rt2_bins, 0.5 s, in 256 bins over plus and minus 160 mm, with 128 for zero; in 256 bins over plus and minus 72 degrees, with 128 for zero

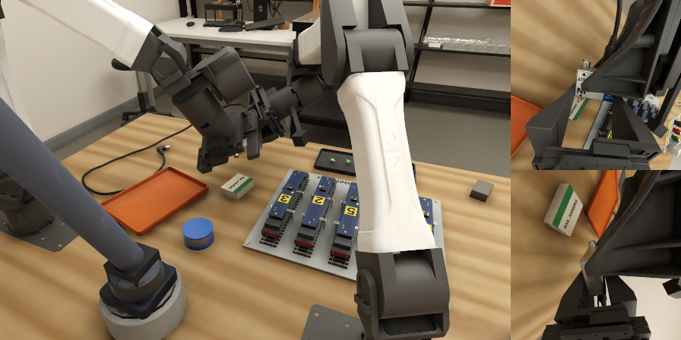R 351 23 75, -42 77 -48, -46 27 84, 20. L 340 10 81, 47 -25 -84, 22 -89 39, 64. Camera -186 -238 393, 77 33 -54, 39 -92 -1

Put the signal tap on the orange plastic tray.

0 128 128 128 128 128 128 223 129 128 130 128 127 128 0
